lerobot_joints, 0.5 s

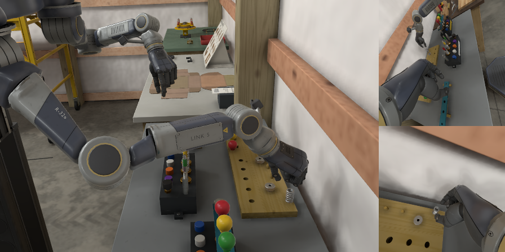R joints 18 55 -53 52 34 -51 40, 706 -122 98, 6 32 -95, 98 -19 0, 17, tips 15 24 124, 15 70 125, 7 44 74, -10 40 66, -21 39 59. L joints 89 70 -84 117 97 -74 -37, 362 247 213, 0 0 -100, -47 88 0, 15, tips 15 -25 124, 16 -68 125, 6 -43 74, -10 -40 66, -21 -39 59. Torso joints 676. Base. Camera 482 -848 598, -2 90 -43, 100 1 -4
{"right_j1.pos": 18.4, "right_j2.pos": 54.9, "right_j3.pos": -53.1, "right_j4.pos": 52.2, "right_j5.pos": 33.8, "right_j6.pos": -51.3, "right_j7.pos": 40.5, "right_grip.pos": 18, "right_thumb_x.pos": 15.4, "right_thumb_y.pos": 24.5, "right_thumb_z.pos": 124.0, "right_index_x.pos": 14.8, "right_index_y.pos": 70.0, "right_index_z.pos": 125.3, "right_middle_x.pos": 6.6, "right_middle_y.pos": 43.6, "right_middle_z.pos": 73.7, "right_ring_x.pos": -9.7, "right_ring_y.pos": 40.2, "right_ring_z.pos": 66.2, "right_little_x.pos": -21.0, "right_little_y.pos": 39.5, "right_little_z.pos": 59.3, "left_j1.pos": 89.4, "left_j2.pos": 70.0, "left_j3.pos": -83.7, "left_j4.pos": 117.0, "left_j5.pos": 96.9, "left_j6.pos": -74.3, "left_j7.pos": -37.5, "left_grip.pos": 16, "left_thumb_x.pos": 15.3, "left_thumb_y.pos": -25.4, "left_thumb_z.pos": 124.4, "left_index_x.pos": 15.6, "left_index_y.pos": -67.8, "left_index_z.pos": 125.3, "left_middle_x.pos": 5.8, "left_middle_y.pos": -43.4, "left_middle_z.pos": 74.1, "left_ring_x.pos": -9.7, "left_ring_y.pos": -40.2, "left_ring_z.pos": 66.2, "left_little_x.pos": -21.5, "left_little_y.pos": -39.0, "left_little_z.pos": 59.5, "t1.pos": 676.2, "forward.pos": 0.0, "left.pos": 0.0, "turn_left.pos": 0.0}

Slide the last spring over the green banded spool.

{"right_j1.pos": 14.6, "right_j2.pos": 55.0, "right_j3.pos": -52.1, "right_j4.pos": 46.1, "right_j5.pos": 30.5, "right_j6.pos": -47.2, "right_j7.pos": 45.8, "right_grip.pos": 18, "right_thumb_x.pos": 15.8, "right_thumb_y.pos": 24.3, "right_thumb_z.pos": 124.0, "right_index_x.pos": 14.7, "right_index_y.pos": 69.9, "right_index_z.pos": 125.2, "right_middle_x.pos": 6.5, "right_middle_y.pos": 43.3, "right_middle_z.pos": 73.8, "right_ring_x.pos": -9.8, "right_ring_y.pos": 40.2, "right_ring_z.pos": 66.1, "right_little_x.pos": -20.7, "right_little_y.pos": 39.5, "right_little_z.pos": 59.4, "left_j1.pos": 89.4, "left_j2.pos": 70.1, "left_j3.pos": -83.8, "left_j4.pos": 117.0, "left_j5.pos": 96.8, "left_j6.pos": -74.3, "left_j7.pos": -37.3, "left_grip.pos": 16, "left_thumb_x.pos": 15.4, "left_thumb_y.pos": -25.2, "left_thumb_z.pos": 124.4, "left_index_x.pos": 15.5, "left_index_y.pos": -67.8, "left_index_z.pos": 125.3, "left_middle_x.pos": 5.7, "left_middle_y.pos": -43.4, "left_middle_z.pos": 73.6, "left_ring_x.pos": -9.8, "left_ring_y.pos": -39.9, "left_ring_z.pos": 65.7, "left_little_x.pos": -21.3, "left_little_y.pos": -39.0, "left_little_z.pos": 59.5, "t1.pos": 676.2, "forward.pos": 0.1, "left.pos": 0.0, "turn_left.pos": 0.0}
